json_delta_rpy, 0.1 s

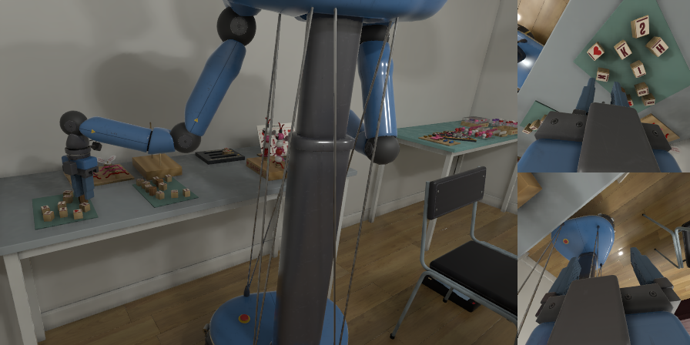R 219 -215 93, 0 0 -100, 0 -100 0, 94. L 95 681 60, 0 -1 -100, 56 83 -1, 32. Base. Camera -971 382 512, 91 -23 -34, -22 -97 6

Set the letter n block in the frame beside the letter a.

{}
